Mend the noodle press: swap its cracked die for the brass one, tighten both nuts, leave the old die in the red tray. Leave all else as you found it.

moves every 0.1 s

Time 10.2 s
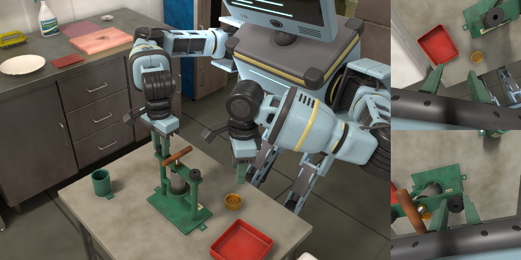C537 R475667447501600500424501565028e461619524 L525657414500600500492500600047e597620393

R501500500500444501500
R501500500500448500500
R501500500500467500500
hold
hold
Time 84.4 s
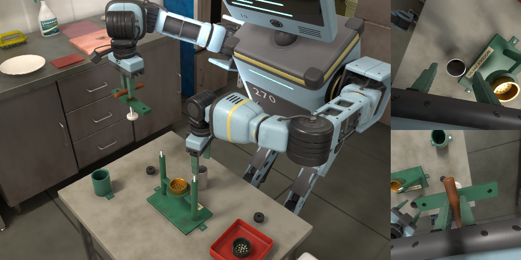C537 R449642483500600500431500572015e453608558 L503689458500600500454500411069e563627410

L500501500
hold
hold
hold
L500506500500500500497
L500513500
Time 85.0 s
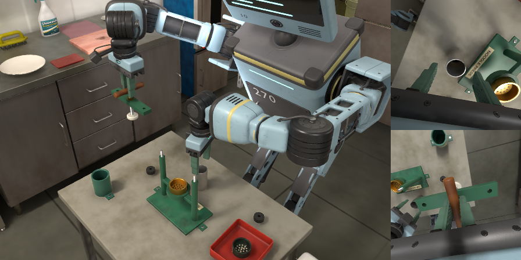C537 R449641483500600500431500572015e453608558 L503690458500600500454500411069e563627410

L500519500
L500520500
L500517500
L500513500
L500507500
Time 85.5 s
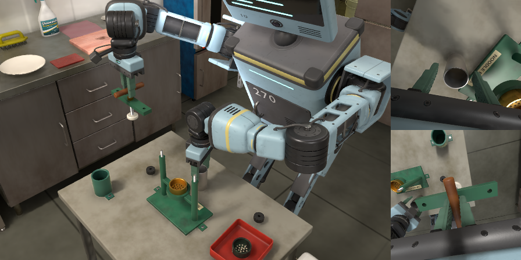C537 R449641483500600500431500572015e453608558 L503699458500600500455500411066e562632411

hold
hold
L500500500500500500460
L500500500500500500460
L500500500500500500460
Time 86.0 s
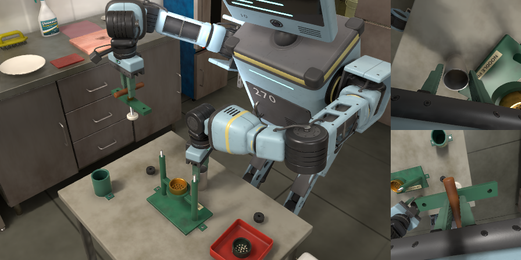C537 R449641483500600500431500572015e453608558 L503700458500600500455500411042e562633411

L501500500500500500460
L501500500500500500490
L500500500500500500490
L500498500500500500490
L500489500
L500477500
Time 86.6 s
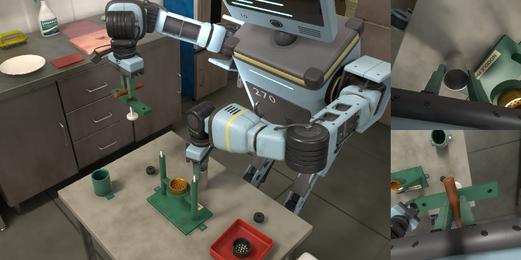C537 R449642483500600500431500572015e453608558 L503698458500600500455500411042e562632411

L498462498
L495451494
L488451483
L481458473
L476466466
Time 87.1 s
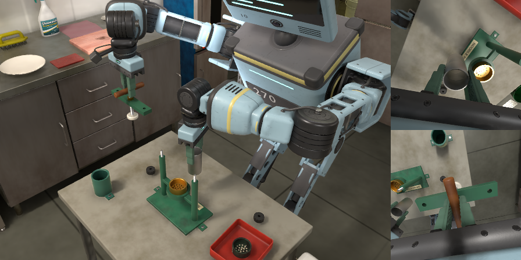C537 R449641483500600500431500572015e453608558 L497674449500600500454500411042e563621411

L474472464
L475485466
L479497471
L488508483
L496513494
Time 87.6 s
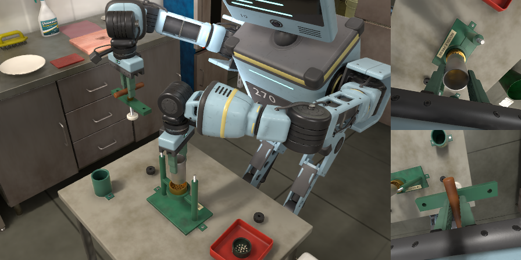C537 R449642483500600500431500572015e453608558 L487671435500600500454500411042e560620414

L500510500
hold
L500500500
hold
hold
L499501501
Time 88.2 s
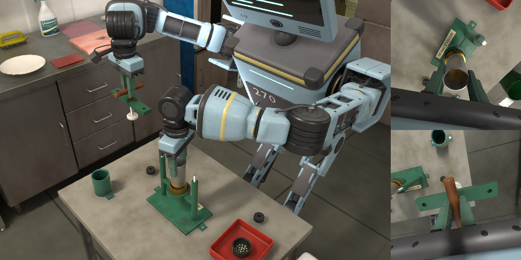C537 R449641483500600500431500572015e453608558 L487673435500600500454500411042e560622414

L499502501
L499505501
L500508500
L500510500
L500509500
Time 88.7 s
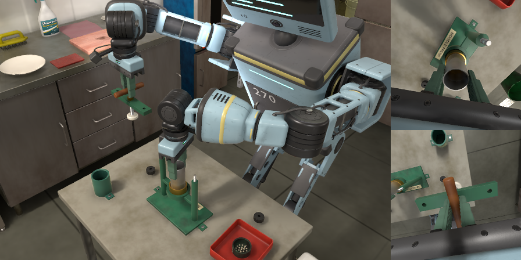C537 R449641483500600500431500572015e453608558 L486676436500600500454500411042e560624414

L500509500
L500508500
L500505500
hold
hold
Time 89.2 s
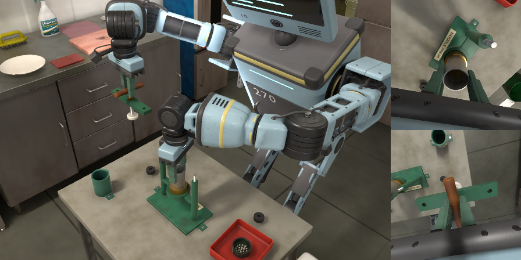C537 R450641484500600500431500572015e453608558 L486679436500600500455500411042e560625414

L500502500501500500518
hold
L500502500500500500500
hold
hold
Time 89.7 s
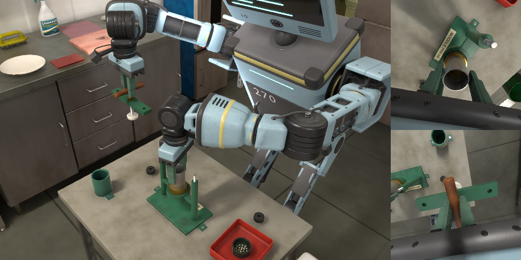C537 R449642484500600500431500572015e453608558 L486680436500600500455500411056e560625414

hold
hold
hold
L501494501
L501485500
R504499495 L504475501500497500500e503484500
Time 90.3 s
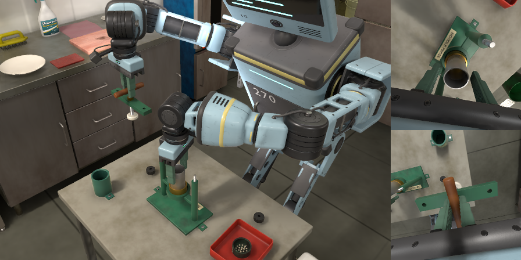C537 R449641483500600500431500572015e453608558 L486677436500600500454500411060e560624414

R510499487 L510469502500492500500e507480496
R519499475 L522479504500483500500
R528499464 L536502506500472500500
R533499457 L545520505500465500500
R534497456 L547526502501462500500
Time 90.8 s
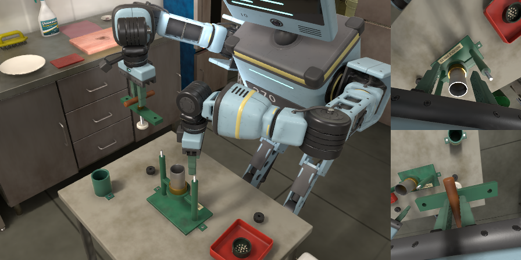C537 R461641469500600501431499572015e456606544 L501673438500600500491500400060e570619406

R534497456 L545527498501460500500e534505477
R534498457e522493457 L544528493500459499500e535505480
R534499457e525493458 L543529488500459499500e536508481
R534497456 L542530485500459500500e538511482
R531503459 L541529483500460500500e539513484
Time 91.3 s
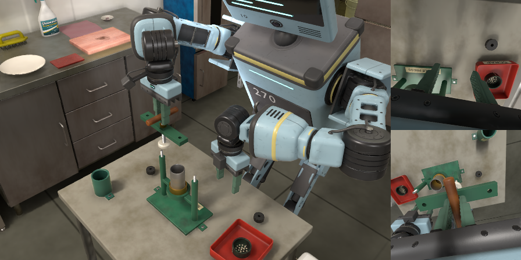C537 R477641448500600501431500572015e469603520 L522686434500600500556500417060e590623395

R527513465 L540530482500460500500e540514486
R518518477 L538528483500461500500e537513490
R508518490 L534524485500465500500e534511493
R500513499 L527519488500473499500
R498506501 L517514493500482499500
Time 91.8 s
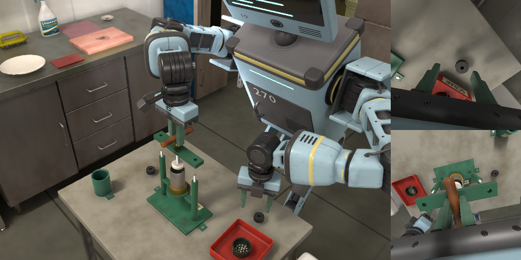C537 R487649435500600500431500572015e475606510 L543702425500600500597500475060e609630389

L509507496500490500500
hold
L501500499
hold
hold
R501501501 L500508500500500500492
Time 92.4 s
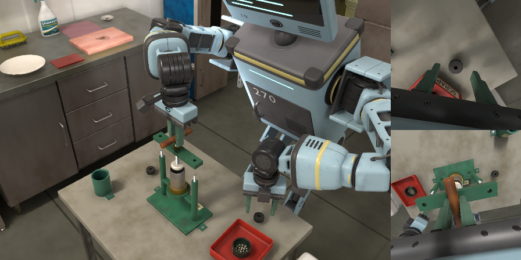C537 R487649435500600500431500572015e475607510 L545704424500600500599500484060e612631389

R501503501 L500516500
R500507500 L500519500
R500510500 L500516500
R500513500 L500509500
R500514500
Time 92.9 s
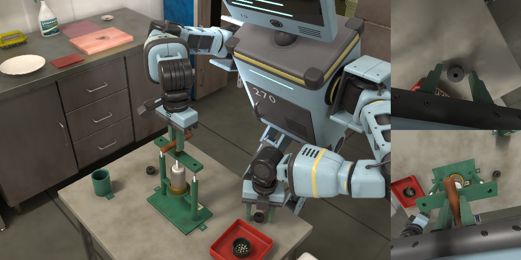C537 R487653435500600500431500572015e473609510 L545711424500600500599500484052e611635389

R500514500 L500500500
R500514501
R500514501
R500514500
R500514500
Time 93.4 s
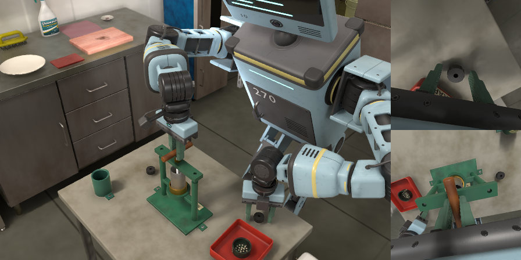C537 R487661435500600500431500573015e472613511 L545711424500600500599500484052e611635389

R500512500
R500506500
hold
R501501500
hold
R500502500500500500536 L500500500500500500460
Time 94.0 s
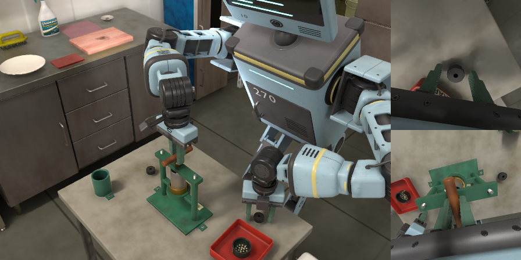C537 R487665435500600500431500573015e471614511 L545711424500600500599500484052e611635389

L500500500500500500460
R500501500 L500500500500500500460
L500500500500500500467
hold
hold
R500498500 L500498500
